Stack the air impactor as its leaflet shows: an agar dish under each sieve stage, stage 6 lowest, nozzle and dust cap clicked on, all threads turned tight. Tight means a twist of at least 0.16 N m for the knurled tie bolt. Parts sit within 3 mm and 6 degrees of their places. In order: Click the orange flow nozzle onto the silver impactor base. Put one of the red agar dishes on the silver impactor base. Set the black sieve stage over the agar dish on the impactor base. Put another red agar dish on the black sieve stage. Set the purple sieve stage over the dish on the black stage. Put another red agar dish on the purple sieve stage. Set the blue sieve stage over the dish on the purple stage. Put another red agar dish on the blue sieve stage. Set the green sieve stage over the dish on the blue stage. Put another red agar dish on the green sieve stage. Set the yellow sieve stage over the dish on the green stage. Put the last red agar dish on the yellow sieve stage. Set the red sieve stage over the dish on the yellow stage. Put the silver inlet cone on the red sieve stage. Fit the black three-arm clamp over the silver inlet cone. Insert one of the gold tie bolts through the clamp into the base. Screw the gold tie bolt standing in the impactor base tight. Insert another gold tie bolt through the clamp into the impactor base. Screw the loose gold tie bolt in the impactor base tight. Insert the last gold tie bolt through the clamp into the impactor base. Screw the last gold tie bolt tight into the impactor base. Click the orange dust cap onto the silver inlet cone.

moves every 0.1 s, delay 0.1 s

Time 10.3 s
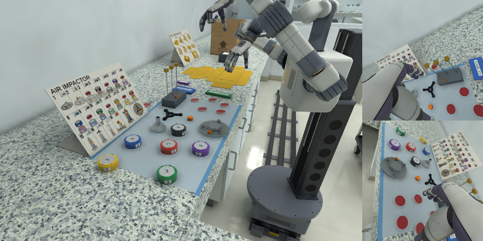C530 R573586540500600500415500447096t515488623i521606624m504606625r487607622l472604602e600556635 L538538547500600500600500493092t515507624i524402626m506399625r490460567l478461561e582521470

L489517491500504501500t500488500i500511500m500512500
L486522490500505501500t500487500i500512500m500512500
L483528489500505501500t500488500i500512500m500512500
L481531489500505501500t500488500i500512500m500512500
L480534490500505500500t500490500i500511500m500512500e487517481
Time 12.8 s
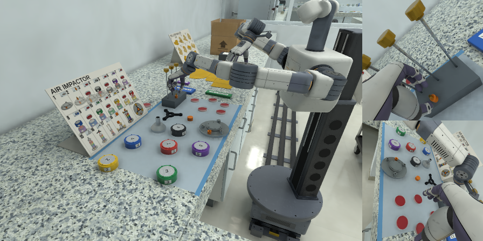C530 R573586540500600500415500447096t515488623i521606624m504606625r487607622l472604602e600556635 L491619547493600504587508452028t515474624i523431625m506431626r490460566l479461560e558570461

hold
L500500500
hold
L500503500
L501509500
L501514501
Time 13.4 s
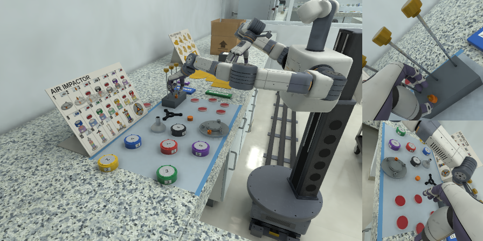C530 R573586540500600500415500447096t515488623i521606624m504606625r487607622l472604602e600556635 L491621547492600504587509452028t515474624i523431625m506431626r490460566l479461560e558571461

L500514501
L500511500
L500508500
L500505500
hold
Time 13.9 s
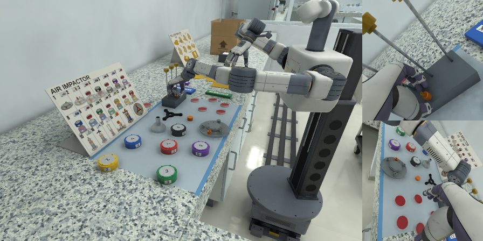C530 R573586540500600500415500447096t515488623i521606624m504606625r487607622l472604602e600556635 L491627547492600504587509452028t515474624i523431625m506431626r490460566l479461560e558574461

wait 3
Ri501500500r500495501
Rm501500500r500472499l501485506
Ri502500500m502500500r501440477l505454502
Rr502442452l507437477
Rr505468448l506454454
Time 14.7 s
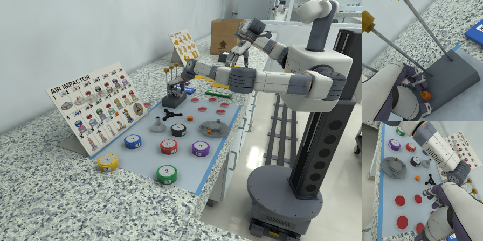C530 R573586540500600500415500447096t515488623i522605624m505606625r485572619l473584609e600556635 L491627547492600504587509452028t515474624i523431625m506431626r490460566l479461560e558575461

Rr502494469l504483460
Rr500500489l501499481
Rl500501494
Rr500500498l500501497 Lt500494500i500504500m500506500
Rr500500499l500501497
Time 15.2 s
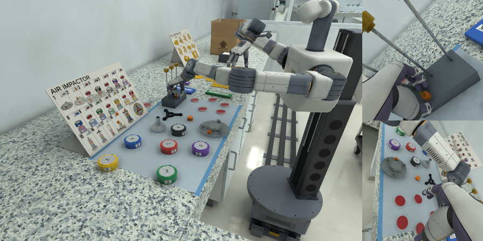C530 R573586540500600500415500447096t515488623i523606624m506606625r490540567l478538563e600556635 L491627547492600504587509452028t515474624i523431625m506431626r490460566l479461560e558575461

Lt500494500m500506500
Rl501500499 Lt500495500i500504501m500506500
Lt500496500m500506500
Lt500501500i500505500m500506500
Li500507499m500506499
